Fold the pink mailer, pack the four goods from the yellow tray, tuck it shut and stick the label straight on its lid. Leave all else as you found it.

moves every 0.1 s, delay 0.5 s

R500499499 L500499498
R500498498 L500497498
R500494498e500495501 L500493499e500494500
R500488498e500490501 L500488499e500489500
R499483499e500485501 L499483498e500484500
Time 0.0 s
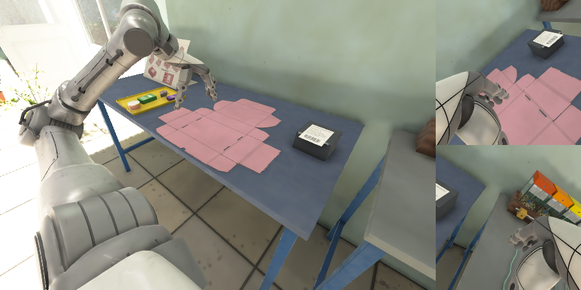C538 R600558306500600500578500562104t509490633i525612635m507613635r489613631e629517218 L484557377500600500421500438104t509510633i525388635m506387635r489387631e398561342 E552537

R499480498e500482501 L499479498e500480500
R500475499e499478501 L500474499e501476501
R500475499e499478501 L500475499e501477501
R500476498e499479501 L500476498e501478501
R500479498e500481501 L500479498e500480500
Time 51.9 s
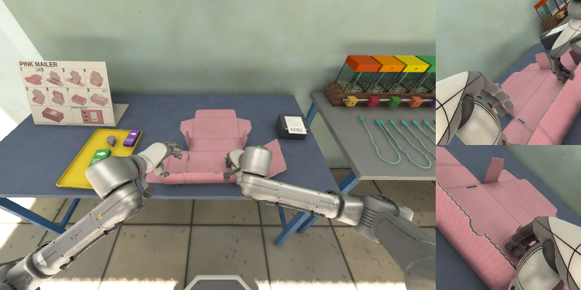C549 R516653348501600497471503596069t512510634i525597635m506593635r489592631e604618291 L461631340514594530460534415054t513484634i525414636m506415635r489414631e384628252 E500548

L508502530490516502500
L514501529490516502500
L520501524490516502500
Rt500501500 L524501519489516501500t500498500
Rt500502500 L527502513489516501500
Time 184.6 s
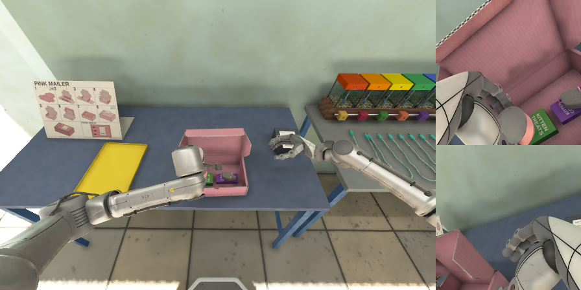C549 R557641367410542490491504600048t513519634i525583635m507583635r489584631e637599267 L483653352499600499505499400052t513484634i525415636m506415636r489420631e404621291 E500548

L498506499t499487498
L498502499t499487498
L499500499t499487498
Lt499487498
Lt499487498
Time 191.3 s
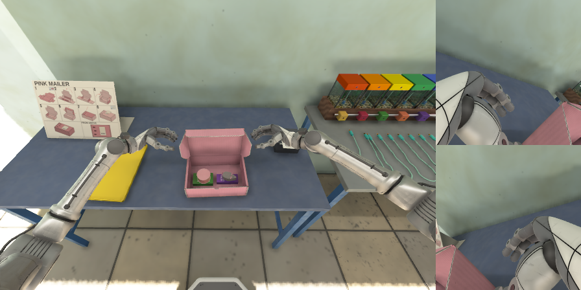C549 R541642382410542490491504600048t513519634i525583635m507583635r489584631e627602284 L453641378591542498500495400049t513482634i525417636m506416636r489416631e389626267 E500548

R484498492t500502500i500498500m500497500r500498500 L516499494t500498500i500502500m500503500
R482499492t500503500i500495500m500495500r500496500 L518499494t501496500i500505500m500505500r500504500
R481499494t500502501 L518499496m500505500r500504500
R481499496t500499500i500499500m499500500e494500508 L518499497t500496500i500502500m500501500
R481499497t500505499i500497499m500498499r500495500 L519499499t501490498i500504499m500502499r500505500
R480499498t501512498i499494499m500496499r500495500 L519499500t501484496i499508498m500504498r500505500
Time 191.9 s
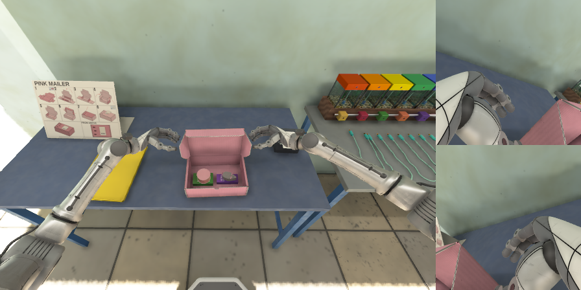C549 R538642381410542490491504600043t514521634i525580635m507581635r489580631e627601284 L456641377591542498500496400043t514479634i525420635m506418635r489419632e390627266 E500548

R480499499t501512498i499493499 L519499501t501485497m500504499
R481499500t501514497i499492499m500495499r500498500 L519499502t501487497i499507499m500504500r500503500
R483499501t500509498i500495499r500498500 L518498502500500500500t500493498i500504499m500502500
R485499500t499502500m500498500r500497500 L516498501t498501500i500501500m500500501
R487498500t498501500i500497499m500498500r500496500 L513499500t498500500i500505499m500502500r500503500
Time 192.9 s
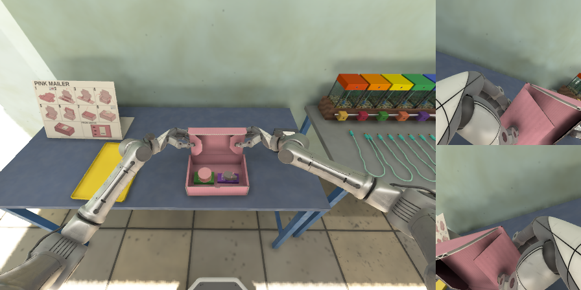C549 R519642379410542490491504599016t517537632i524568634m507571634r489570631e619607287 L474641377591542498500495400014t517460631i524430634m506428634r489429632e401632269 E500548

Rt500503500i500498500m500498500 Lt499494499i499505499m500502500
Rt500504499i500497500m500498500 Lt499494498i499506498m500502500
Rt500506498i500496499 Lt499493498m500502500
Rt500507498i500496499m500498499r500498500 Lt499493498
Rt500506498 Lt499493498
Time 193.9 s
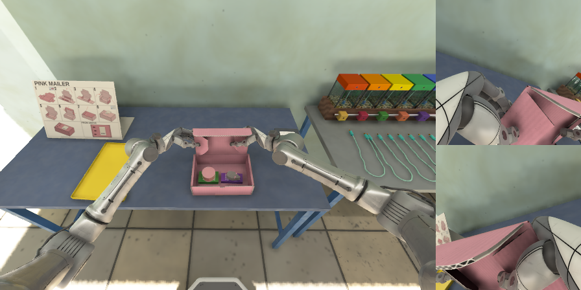C549 R515641379410542490491504600009t517540632i524564634m507566634r489564631e616610288 L479641378591542498500495400010t517460632i524434634m506433634r489432631e404633270 E500548

Rt500507498 Lt499491497m500503499
Rt499507498m500498499 Lt499491497r500501500
Rt499507498i500494498m500498499 Lt499492497
Rt499507497 Lt499492497
Rt499508498m500498500 Lt498492497r500501500
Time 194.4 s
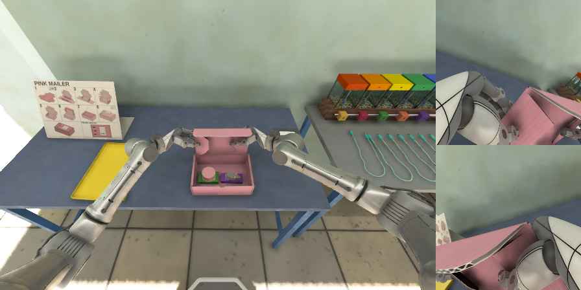C549 R515641379410542490491504600006t517541632i524563634m507564634r489563631e616610288 L479641378591542498500495400009t517459633i525435635m506434635r489433631e404633270 E500548

Rt499508498 Lt498492497
Rt499508498 Lt498492497
R500499498t499509497i499494498m500497499 Lt498492497r500501500
Rt499509497 Lt498492497
Rt499509497i499493498 Lt499495499i500503499
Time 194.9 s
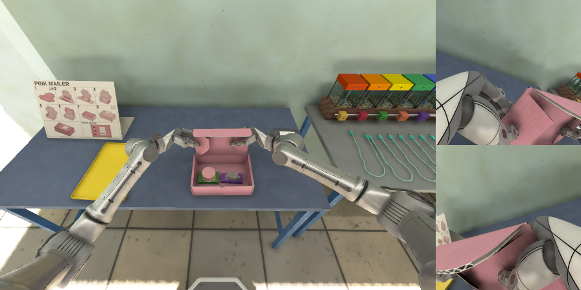C549 R515641379410542490491504600005t517541632i525562634m507563634r489563631e616610287 L479641378591542498500495400007t517458632i524436635m507435635r489434631e404633270 E500548

Rt499509497 L500499498t500499500i500501500m500501500r500500499
Rt499509497 Lt500501500i500499500m500499500r500499500
Rt499509497
Rt499509497 L502498499501501500500t499500500r500502501
Rt499509497 L507499501502502500500t500494499i500504499m500502500r500506500
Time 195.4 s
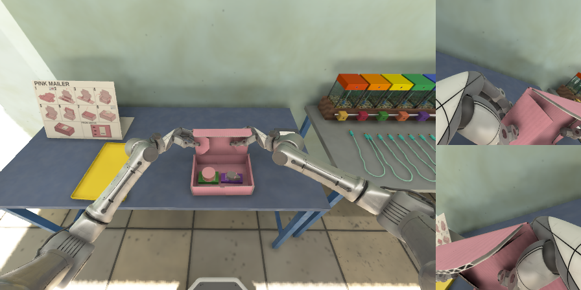C549 R515641379410542490491504600005t517541633i525562634m507563635r489563631e616610287 L479641378591542498500495400006t517458632i524437634m507435634r489434631e404633270 E500548

Rt499510496 L510499502503502500500t501488497i499507498m500504499
Rt500512495i499492497r500499500 L512499502t502484495i499508498m500504499r500503499
Rt500514495i499491497m499497499r500498499 L513499501501501500500t501485495i499507498m500504499r500503499
Rt500514495i498490497m499496499 L512498500t501487495i499507498r500503499
Rt499512496i498491497 L510498500t500487495i499508497
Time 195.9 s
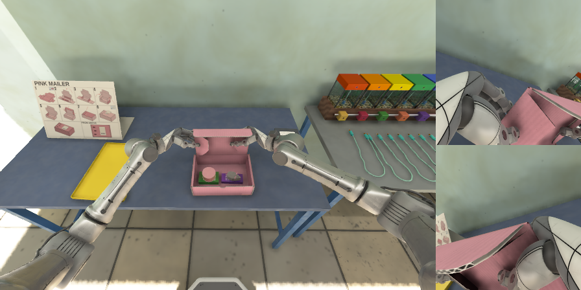C549 R516642379410542490491504600005t517541633i525562635m507563635r489563631e616610287 L479641378591542498499496400011t517461633i525435635m507434635r489433631e404633270 E500548

Rt499511496m500497499 L508498499t501487495m500503499
Rt499512496 Lt500487495
Rt499512496 L505499498t500487495
Rt499512496 Lt500487495i499507498
Rt498512495 Lt500487495
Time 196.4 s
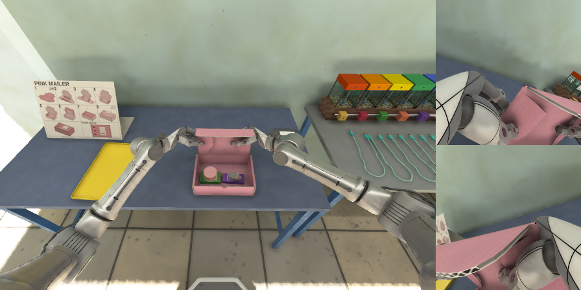C549 R516641379410542491492504600000t518544632i525560634m506561634r489561630e616610287 L483641379590543497497498400002t518456632i524438634m507437634r489438631e406633272 E500548

Rt498512495 Lt500487495
Rt498512495 Lt500487495
Rt498511496 Lt500487495
R495499498t499507498i500495498m500499500 Lt500487495
R496499498t500501500i500499500m500499500 Lt500487495
R499499498t500500499i500501500m500501500 Lt500492497i500504498m500502499r500502499
R503499497500500499500t500500499r500501500 Lt500499500i500501500m500501500r500501500
R509499497500502499500t500500499i500501500m500502500r500502500 Lt500501500i500499500m500499500r500499500
R516499498501503499500i500501500
R520499498501503499500t500499500i500503500m500503500r500503500 L501499498t500501500i500499500m500499500r500499500
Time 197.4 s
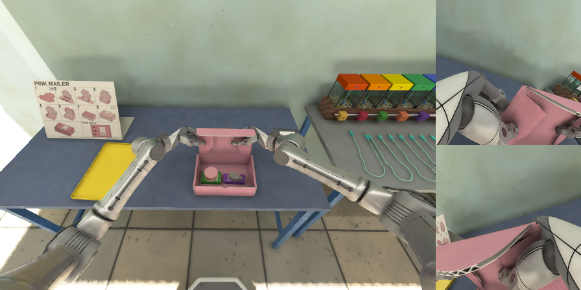C549 R517641379410542491492504600000t518544632i524560634m506561634r489561630e616610287 L484641379590543497497499400002t518456632i524438634m507438634r489438631e407633273 E500548

R522500498500503500500t499494501i500508500m500507500r500508501 L500499498m500499499r500499500
R520499498500503500500t498487501i500513500m500512500r500511501 Lt500502499i499498499m500496499r500496499
R513499498t497481501i500515500m500514501r500512501 L497499500499501500500t499509500i500492500m500492500r500490499
R507499497t496478500i501512500m500513501r500512500 L495499500499502500500t497516500i500487500m500488501r500489499
R506499497t497479499i501510500m500511500r500513500 L493499501499502500500t497521500i501485500m500488501r500488500
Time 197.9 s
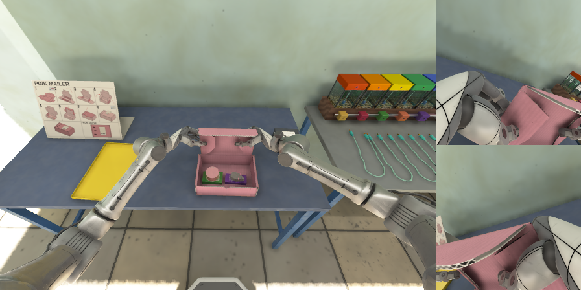C549 R522641379410542494495503600007t517540632i524563635m506563634r489563630e619610285 L486641379591542497497499400007t517459633i524435635m507435635r489436632e408634273 E500548

R510499497t497484499 L489499501499502500500t497522499i501488500m499489500r500489501
R517500497i500504501m500504500 L482499501t497519498i500492500m499491500r500490501
R524499498t500501501e518471506 L476499501500501500500t499507500
R528499499t501508501 L471499501t500497501
R528498499t502510501 L472499500t500499501i500494500m500493500r500493500
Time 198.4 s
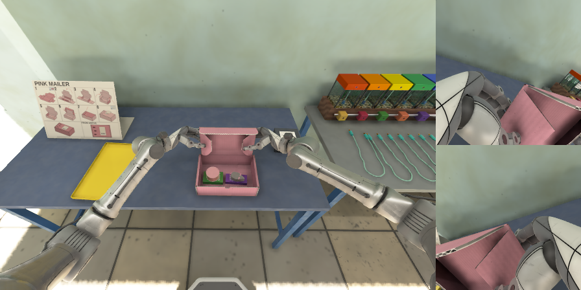C549 R529641379409542497498503600048t513517634i524581635m506580635r489579631e623608281 L484641379590542494495497400031t515472633i524425635m507425635r489425631e406633274 E500548

R522498499t501508500 L479499500t499504501i500490500m500491500r500490500
R513493498501499498500 L487500502501503502500t498509500i500488500m500488500r500488500
R505482499502498494500e508478507 L494501506503508504500t498510500i500489500m500489500r500489499
R499470499503496490500e510465513 L496501510504512506500t498511500i500489500m500489500r500489499
R496459499505494486500 L496503513505514507500t498511500i500492501m500489500r500489500
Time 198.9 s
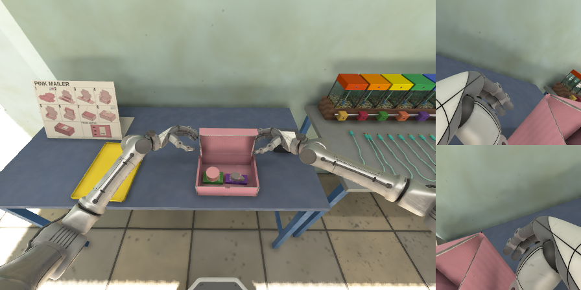C549 R541642378409542497498503600060t512510634i525586636m506586635r489586631e631598282 L473641380590542492493497400058t512488633i524414635m506414635r489414632e399629274 E500548

R494453498506493484500 L496502514506515508500t498511499i500490500m500489500r500491500
R493450498506494483500 L496501513506516508500r500493500
R491454498506494483500 L496501512506516509500i500496499
R486461498506494484500 L497502513506516509500
R480470498507494484500 L497502513507516509500
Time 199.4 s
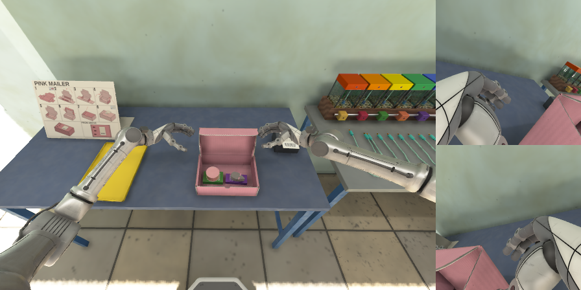C549 R546633378415552495494500600054t513516634i525586636m506586635r489586631e636586283 L468642383586549483481500402089t510502634i525396635m506397635r488396631e395623280 E500548

R473479499507494483500 L497503512507516509500
R468485498508494483500 L499504510507516508500
R466487498508495484500 L502505506508515508500
R466491498507495484500 L504507502509515508500
R466496498506494483500e471492533 L505508500509515508500
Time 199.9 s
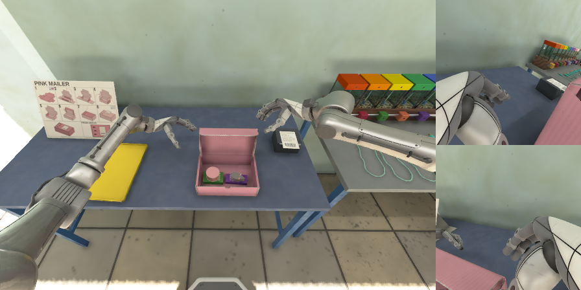C549 R542611378435576494482492598054t513516634i525586636m506586635r489586631e638573287 L466645390570563466452506412104t509511633i524391636m506388635r488387631e400612297 E500548

R465503499505493483500 L505509499509515507500
R465507500505493483500 L506509499510515507500
R465509499504493483500 L506509499510515508500
R467508499504493484500 L506509498509514508500
R472506499504494487500 L506508498509514507500
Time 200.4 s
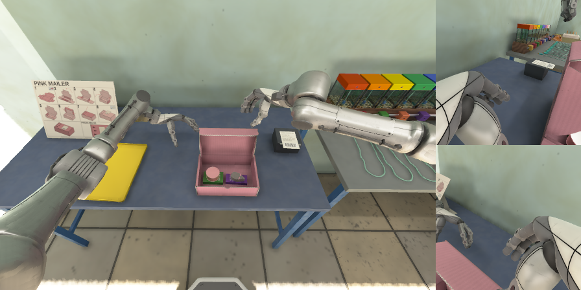C549 R527606378462592500469487594054t513516634i525586636m506586635r489586631e628571300 L465649394549577459428508431104t509511633i524392636m506388635r488387631e410601311 E500548

R482503498503497492500 L507508497510515507500
R492501498501499496500 L507508497510515507500
L507509496509515507500
L506508496509514507500
L505506496507511506500
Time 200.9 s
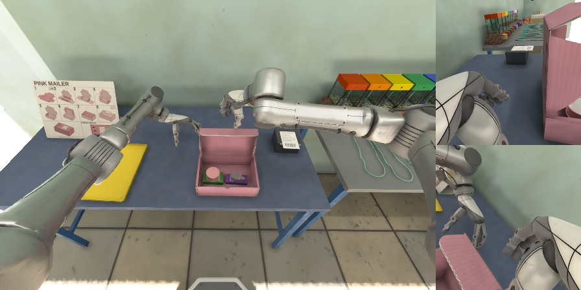C549 R510611378491599505454492588054t513516634i525586636m506586635r489586631e610568316 L467656394527589462412508454104t509511633i524392636m506388635r488387631e421595318 E500548

L502503496505507504500
L501500496
L500499496501501500500
hold
hold
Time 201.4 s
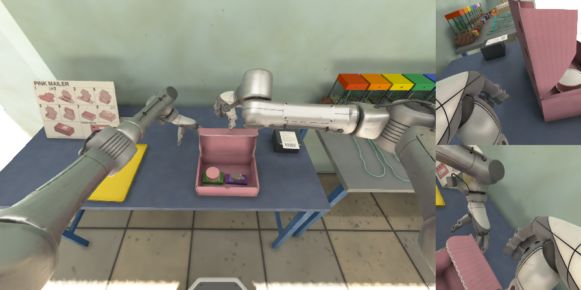C549 R507612378497600506452493587054t513516634i525586636m506586635r489586631e604568320 L470661394507596474402502480104t509511633i524392636m506388635r488387631e430591322 E500548

hold
R503504499
R506510498500499500500
R507514493
R505516485 L501498496
R502514478e506510494 L506499495
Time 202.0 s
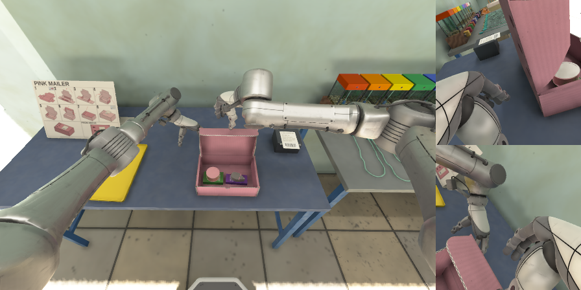C549 R507611378497600506452493587054t513516634i525586636m506586635r489586631e604568320 L470662395504597476401500485104t509511633i524392636m506388635r488387631e432591322 E500548

R501512473 L514501493501501501500
R500512471502500501500t500499501 L530505490
R500513471503500502500 L544509487502501500500
R500514471505500503500 L551510486502502500500
R500515472507500504500t500499500 L550509486502502500500
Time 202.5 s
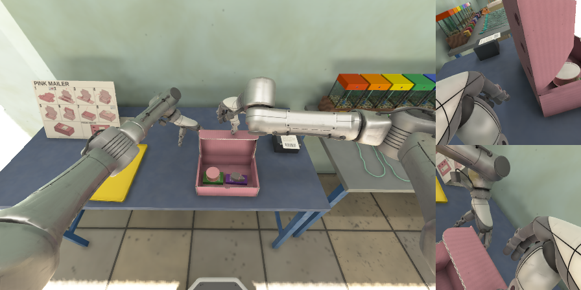C549 R509617375496600506451493587053t513516634i525586636m506586635r489586631e607571317 L470662394504597476401500485104t509511633i524392636m506388635r488387631e432591322 E500548

R501517473510500505500t500499500 L543506486502502500500e522503499
R501519473512500506500 L536504486501503500500
R500520474513499507500i500498499 L530501487501503499500
R500521476514499508500i500497499e510540462 L528500487500503499500
R500518480512500507500 L519501490
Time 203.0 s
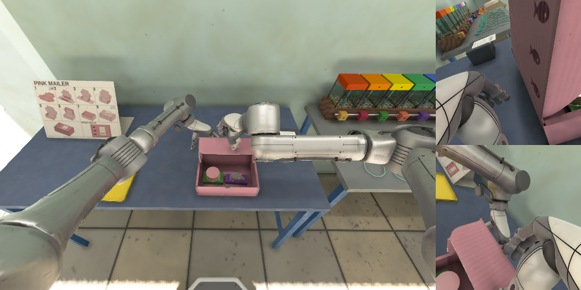C549 R509623362494599511452487587054t513516634i525587636m506586635r489586631e611580312 L487666391503598478401500487104t509511633i524392636m506388635r488387631e438597320 E500548

R500514484509500505500 L512499494
R500509492505500503500
R499504497 L500499497
hold
Rt500501499
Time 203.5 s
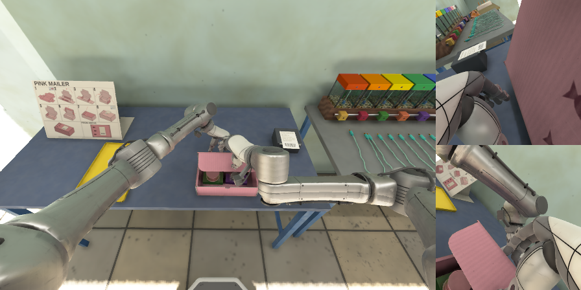C549 R510632350482593532454463581054t513515634i525586635m506586635r489586631e617600296 L507669385502598479400500492104t509511633i524392636m506388635r488387631e447599319 E500548

hold
Ri500498500
Ri500498501 L498498498
Rt500501500
L498498498
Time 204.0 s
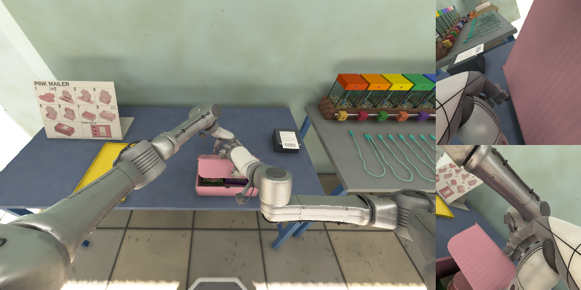C549 R510636346478589540457455578055t513515634i525586635m506586635r489586631e618607288 L510669384502598479400500492104t509511633i524392636m506388635r488387631e449599319 E500548

hold
hold
Rt500502501
R499499501503500501500 L499498497
R500499503507500503500 L499498496
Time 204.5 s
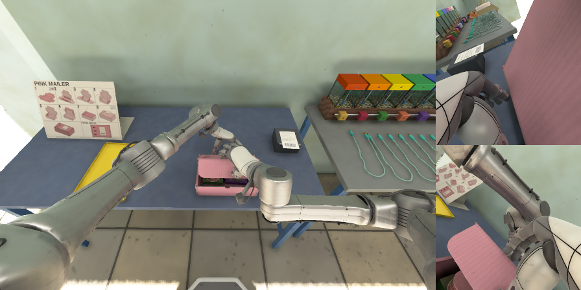C549 R510636346478589540457455578054t513515633i525586636m506586635r489586631e618607288 L510669384502598479400500492104t509511633i524392636m506388635r488387631e448600319 E500548

R500502507505500502500
R499507511497500498500
R498510511493500496500i500499499 L499499498
R497513507494500497500e496492513
R498515500i500500499e498501502
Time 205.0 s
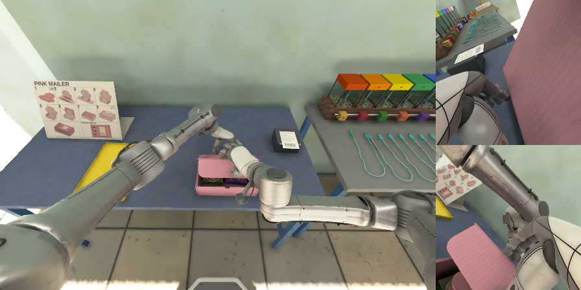C549 R510636347477588542457452577054t513515634i525585636m506586635r489586631e618608287 L510669383502598479400500492104t509511633i524392636m506388635r488387631e448600318 E500548

R500516494503500501500t500501499
R500516491506500503500
R500516490507499504500i500500501
R500517490508499504500 Li501495498
R500516490508500504500 Li501494498
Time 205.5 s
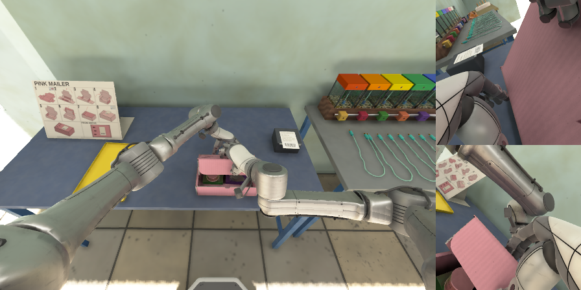C549 R510641351479590537456457579053t513516634i525584635m506586635r489586631e617607290 L510669383502598479400500492104t509511633i524392636m506388635r488387631e447601318 E500548

R500514491504500502500
R499509494498500499500 Li501494498
R498504498491500495500e499488521 Li501495498
R496501501486500492500i500497499e497478536
R496500502483500490500i500497499
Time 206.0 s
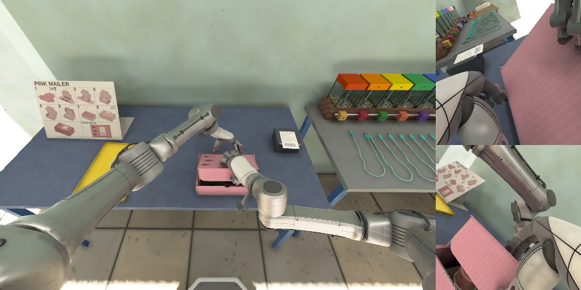C549 R510649347474585547459447574054t513516634i525586636m506586635r489586631e617615279 L510669383502598479400500492104t509511633i524391636m506388635r488387631e447601318 E500548

R496501501482500489500t500503501 Li501496498
R497503498482499489500i500498500 L498498498501501500500i500497499
R497504496482499490500 Li500499499
R497506495483500491500t500499500 L499499498500500500500
R497508496486500491500e486482526
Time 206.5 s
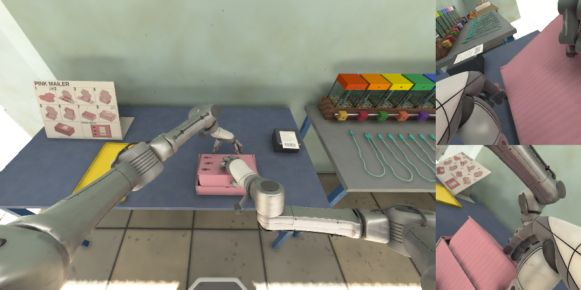C549 R509653345480591536456459580054t513515634i525586635m506586635r489586631e616615282 L510669383502598479400500492104t509511633i525388635m506388635r488387631e447601318 E500548

R498509498489500493500
R499509499491500495500 L499498498
R499507499494500497500i500498501
hold
hold
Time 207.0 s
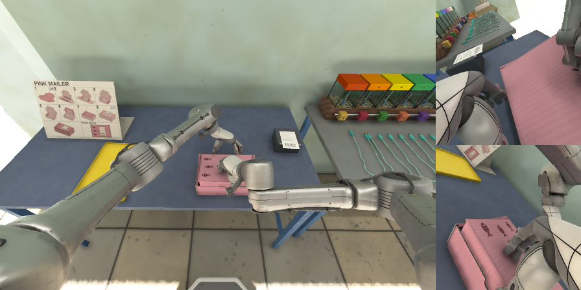C549 R509656343497600505451494587052t513517634i525586635m506586635r489586631e611603298 L510669383501598479400500493104t509511633i525391636m506388635r488387631e447601318 E500548

hold
R502492499t501504499i500495499m500497500r500497500 L498491499t501493501i500499499m500504500r500504500
R506484499t501507499i500494499m500493500r500493500 L496481501t502490501i500503499m500507500r500507500
R514477501503501500500t501505500i500494500m500490500r500490500 L493468502t502488501i500505499m500510500r500510500
R522475503506503501500t500503500i500495500m500495500r500495500 L490459502t502489500i500506499m500511500r500510500
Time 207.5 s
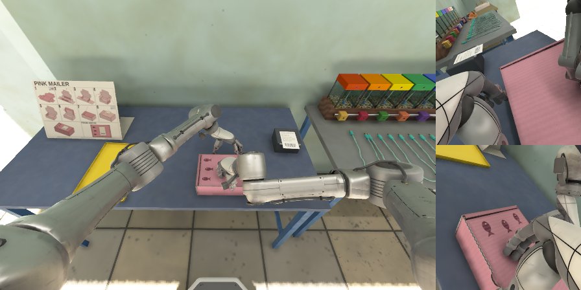C549 R509659342503600494451506587053t513516634i525585636m506586635r489586631e607600304 L510669383501598479400500493104t509511633i525392636m506388635r488387631e447601318 E500548

R531480505511505502500t500502500i500496500m500496500r500495500 L483460498501498500500t502489500i501507499m500511500r500511500
R536488508515507503500t500503500r500498500e531500472 L475468490502495500500t502489500i501509500m500511500r500511500
R538495509516508504500t500503500e530504467 L465482479503493499500t502489500i500510500m500511500r500511500
R539497510517508504500t500500501m500501500e528507463 L458491472504491499500t502489500i500510500m500511500r500511500
R539498511518508503500t500505499i500496499m500498499e525509461 L454497467504490499500t502490500i500511500m500511500r500511500
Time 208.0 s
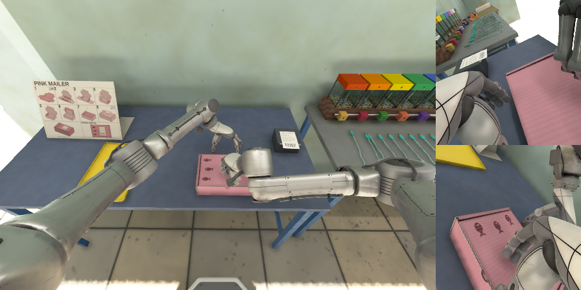C549 R514652343503600497452504588040t514522634i525578635m506578635r489578631e610596304 L508660384501598480400500493086t510499634i524397636m506396635r488396631e443600318 E500548

R539498510518508503500t500501500i500499500m500499500e521509461 L453498466504490499500t501491500i500511500m500511500r500511500
R539498510518508504500t500503499i500499500m500499500e518508462 L453499466504489499500t501493500i500511500m500506500r500505500
R540498511518508504500t500508499i499497500m500499500 L454499467504489499500t500499500i500505500m500505500r500505500
R540499511518508503500t500500501i500501500m500501500 L454499467504490500500t500498500i500505500m500504500r500504500
R540499511518508503500m500500501e508510467 L454499467505490500500i500502500m500501500
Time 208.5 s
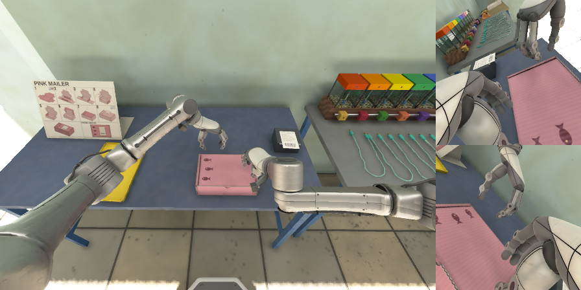C549 R533647349497597524465477591035t514524634i525575635m506576635r489576631e626596289 L492648376504599486402501481054t513482634i525411635m506414635r489413631e419606311 E500548

R539499511518508504500e506509471 L454499467505490499500t501487497i499508498m500503499
R539499511518508504500t500498500e503509475 L456500468504490499500t500499500i500501500m500501500
R539500511518509504500e500511478 L465500474503492500500t500496500i500503500m500502500
R539500511518509504500e498510483 L475500482502494500500t500490498i500506499m500504499
R538500511517508503500e498508489 L486500491t499503500i500499500m501500500
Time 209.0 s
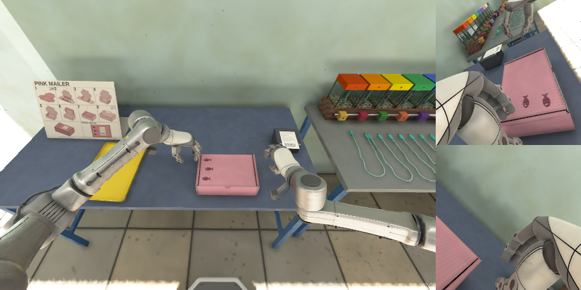C549 R554645357497584554480447582028t515530634i524572635m506575635r489576631e636600269 L468647359506600497407505463035t514476634i525423636m506424635r489424631e392615288 E500548

R536500511516507503500e497507494 Lt499506501
R527500509512506503500 L499500499
R518499505508504502500
R508499501504502500500 Lt500501500
hold
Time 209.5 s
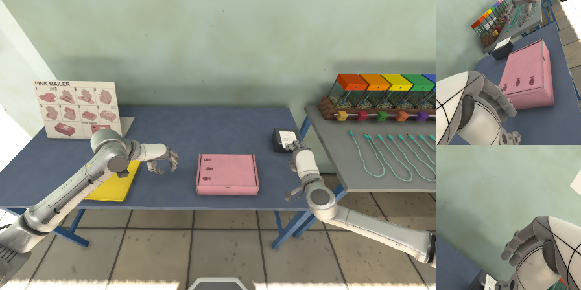C549 R575644365501563578496422563032t515527634i525574635m506575636r489576631e638604257 L450646347508600505414509450020t516465633i525431634m506427634r489425631e377617265 E500548

hold
L500500499
hold
hold
R500499500 L500500499
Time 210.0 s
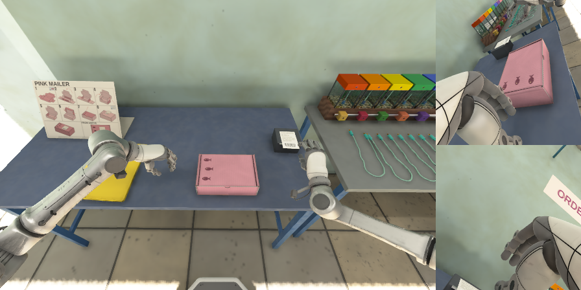C549 R586643368506550587503413550032t515527634i525574635m506575636r489576631e637606254 L450646347508600504414509450032t515474634i525426635m507426635r489425631e376617263 E500548

L500500500
L500500500
R499499499
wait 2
R500503502t500503500i500498500m500498499r500497500
R500509505t500505499i500499500
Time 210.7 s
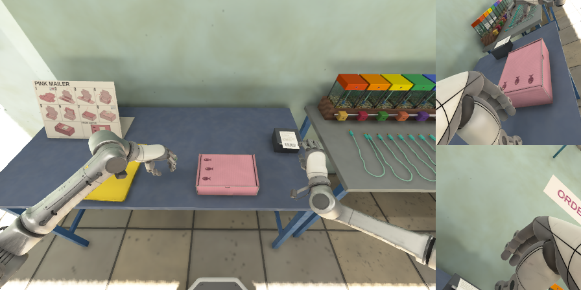C549 R586643369506550586503413550032t515527634i525574635m506575636r489576631e637607254 L450647347507600504414509450032t515474634i525426635m507426635r489425631e376617263 E500548

R500518510499500500500t500502500r500499500
R501524514t500501500r500499500
R501528516499500500500t500504499i500498500m500499500
R501528517498500500500t500501500m500498500r500498500
R501524517i500501500m500501500r500497500
R501518517t500504500i500499500m500499500
